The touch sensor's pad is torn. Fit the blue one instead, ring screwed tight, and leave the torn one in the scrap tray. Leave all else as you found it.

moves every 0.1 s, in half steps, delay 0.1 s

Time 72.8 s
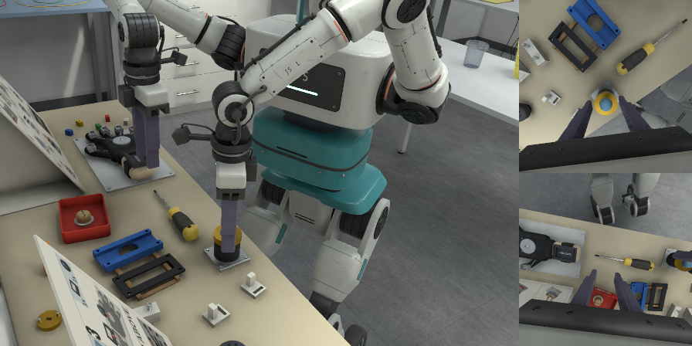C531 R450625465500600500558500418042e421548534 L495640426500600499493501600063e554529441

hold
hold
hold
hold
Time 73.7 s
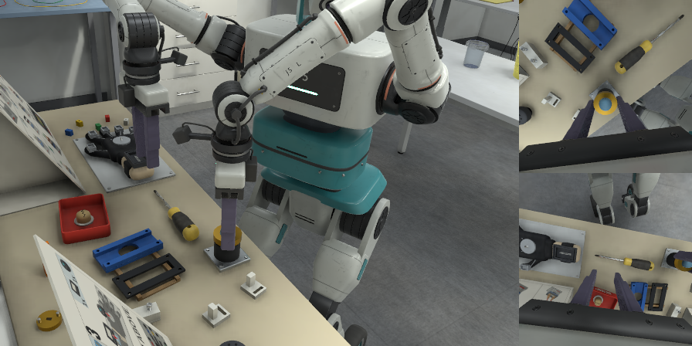C531 R450625465500600500558500418042e421548534 L495640426501600499508500600053e557532434

L500500502502600500500e533548431
L500500502502606500500e528548442
L500500502502608500500
L500500502502608500500
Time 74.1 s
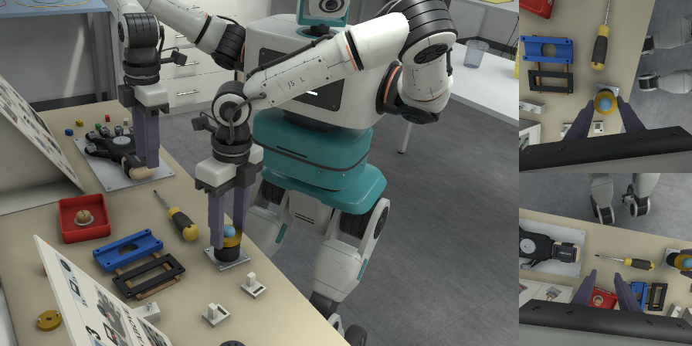C531 R450625465500600500558500418042e421548534 L495641426500600499575501566053e563542422

L500500502502608500500e511528476
L500500502502608500500
L502500502500610500500
L502500502500610500500e506526483
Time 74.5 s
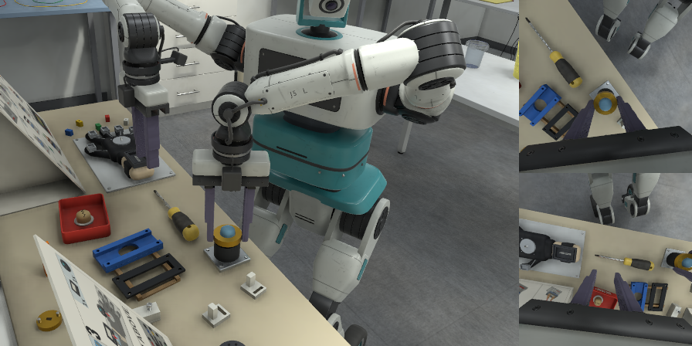C531 R450625465500600500558500418042e421548534 L495641425499600500599501488053e566549416

L502500502500608498500
L502500502500608498500e503524486
L504500503500608498500
L504500503500610498500e502522488
